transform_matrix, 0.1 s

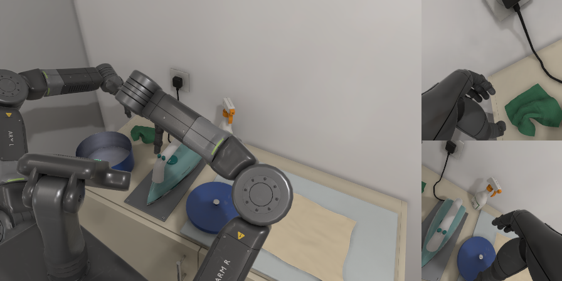R 429 82 298, 0 0 -100, 100 0 0, 96, tips 15 -12 123, 21 106 124, 4 106 125, -13 107 122, -28 104 102. L 614 453 104, -2 0 -100, -94 -34 2, 50, tips 15 -14 124, 21 -79 125, 4 -79 125, -13 -80 122, -28 -82 109. Camera -12 -327 836, 62 41 -68, 58 -81 4
right matrix: 0.001 1.000 -0.002 0.429 1.000 -0.001 -0.002 0.082 -0.002 -0.002 -1.000 0.298; gripper: 0.096; thumb: 0.015 -0.012 0.123; index: 0.021 0.106 0.124; middle: 0.004 0.106 0.125; ring: -0.013 0.107 0.122; little: -0.028 0.104 0.102
left matrix: 0.340 -0.940 -0.016 0.614 -0.941 -0.340 -0.003 0.453 -0.002 0.017 -1.000 0.104; gripper: 0.050; thumb: 0.015 -0.014 0.124; index: 0.021 -0.079 0.125; middle: 0.004 -0.079 0.125; ring: -0.013 -0.080 0.122; little: -0.028 -0.082 0.109

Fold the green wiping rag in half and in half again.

left matrix: 0.339 -0.941 -0.017 0.617 -0.941 -0.339 -0.003 0.441 -0.002 0.017 -1.000 0.084; gripper: 0.042; thumb: 0.015 -0.018 0.124; index: 0.021 -0.076 0.125; middle: 0.004 -0.076 0.125; ring: -0.013 -0.075 0.122; little: -0.027 -0.077 0.109
